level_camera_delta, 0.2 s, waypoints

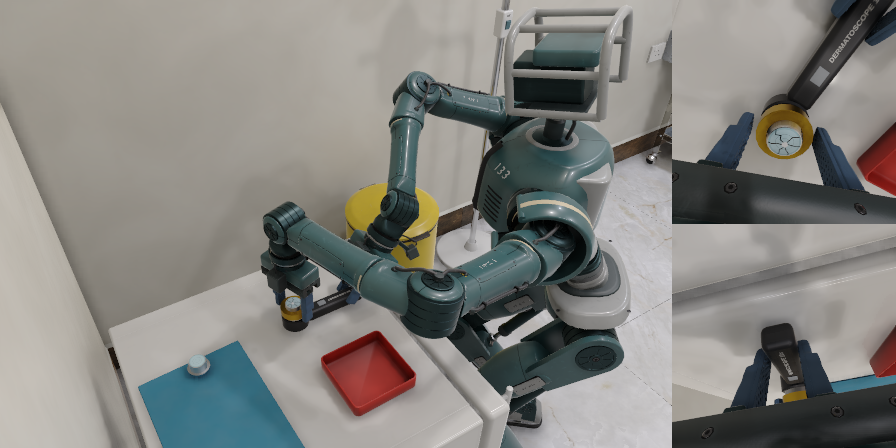R -5 869 863, -51 81 -28, 49 0 -87, 30. L -112 845 804, 0 100 -1, 76 0 -65, 62. Base. Camera 892, -2 62 78, 100 3 0

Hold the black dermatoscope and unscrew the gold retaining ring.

R500500500500500500486 L500500500500532500480 B500500500
